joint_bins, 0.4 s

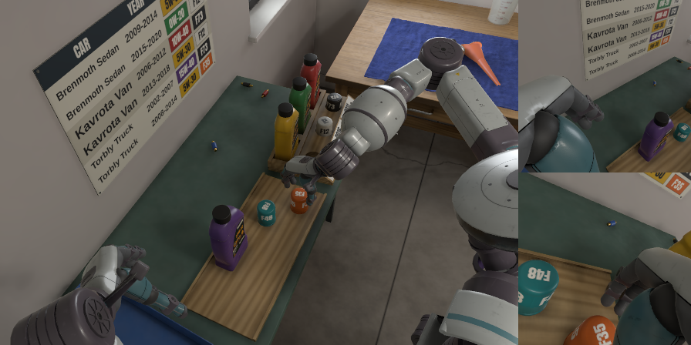R joints 142 42 -104 127 -118 89 -76, 667 -88 93, 0 0 -100, 96 -29 0, 73, tips 22 11 153, 30 106 155, 5 105 155. L joints 133 74 -49 87 -66 100 -156, 618 476 467, -19 -48 -86, -97 24 8, 119, tips 21 14 152, 30 -130 154, 6 -130 154. Torso joints 280. Camera 250 640 1132, 41 -52 -75, -82 -58 -4

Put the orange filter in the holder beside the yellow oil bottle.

127 127 120 128 122 123 133 130 128 133 128 128 123 128 128 123 128 130 127 128 127 128 129 129 255 128 128 128 128 128 128 128 128 128 125
